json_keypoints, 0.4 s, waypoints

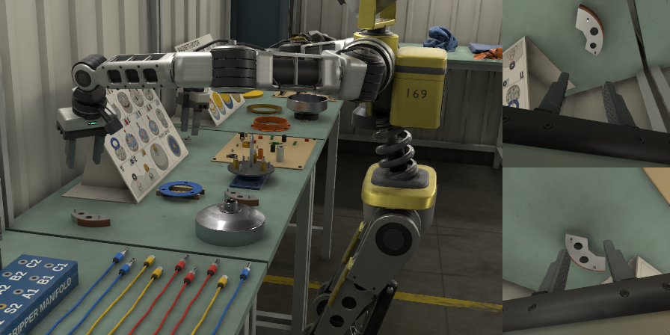R 602 -264 44, 7 11 -99, -82 58 1, 48. L 598 382 137, 26 -21 -94, 63 78 0, 48. Base. Camera -89 1574 560, 25 -92 -31, -96 -27 3
{"right": {"points": [593.7, -277.0, 163.2, 629.3, -283.8, 43.9, 574.2, -244.7, 44.4]}, "left": {"points": [566.7, 408.0, 250.0, 619.3, 408.8, 137.0, 576.6, 356.0, 137.1]}, "base": [0.0, 0.0, 0.000]}

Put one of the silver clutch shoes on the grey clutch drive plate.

{"right": {"points": [604.2, -282.4, 153.5, 640.6, -293.1, 34.7, 590.8, -247.2, 34.6]}, "left": {"points": [566.7, 408.1, 249.9, 619.4, 408.8, 136.9, 576.6, 356.0, 137.0]}}
